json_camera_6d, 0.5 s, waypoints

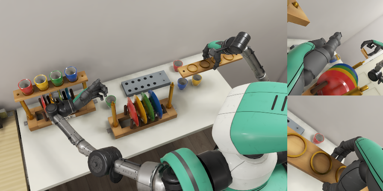R 296 -149 1209, -1 60 80, -40 -74 54, 51, tips 15 12 124, 24 78 126, 7 78 125, -10 42 56, -22 42 51. L -161 10 1157, 98 15 -10, -18 78 -59, 0, tips 64 -95 80, 23 -80 105, 5 -84 111, -13 -78 106, -32 -69 91. Base. Camera 1946, 2 -60 -80
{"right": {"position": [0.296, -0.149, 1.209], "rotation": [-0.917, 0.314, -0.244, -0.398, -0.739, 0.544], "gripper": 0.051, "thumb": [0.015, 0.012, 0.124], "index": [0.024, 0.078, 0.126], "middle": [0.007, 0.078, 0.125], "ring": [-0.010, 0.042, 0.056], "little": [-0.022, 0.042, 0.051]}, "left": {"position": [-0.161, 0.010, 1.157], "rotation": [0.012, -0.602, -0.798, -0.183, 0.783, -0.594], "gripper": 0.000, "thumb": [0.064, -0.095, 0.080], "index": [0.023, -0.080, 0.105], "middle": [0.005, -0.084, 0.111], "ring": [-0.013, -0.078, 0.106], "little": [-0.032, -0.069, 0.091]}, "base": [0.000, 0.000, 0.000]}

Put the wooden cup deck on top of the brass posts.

{"right": {"position": [0.126, -0.091, 1.134], "rotation": [-0.921, 0.301, -0.246, -0.389, -0.738, 0.552], "gripper": 0.037, "thumb": [0.016, 0.031, 0.122], "index": [0.023, 0.068, 0.124], "middle": [0.006, 0.068, 0.123], "ring": [-0.010, 0.042, 0.056], "little": [-0.021, 0.042, 0.051]}, "left": {"position": [-0.162, 0.010, 1.157], "rotation": [0.012, -0.602, -0.799, -0.183, 0.784, -0.593], "gripper": 0.000, "thumb": [0.064, -0.095, 0.079], "index": [0.023, -0.080, 0.105], "middle": [0.005, -0.084, 0.111], "ring": [-0.013, -0.078, 0.106], "little": [-0.032, -0.069, 0.091]}, "base": [0.000, 0.000, 0.000]}
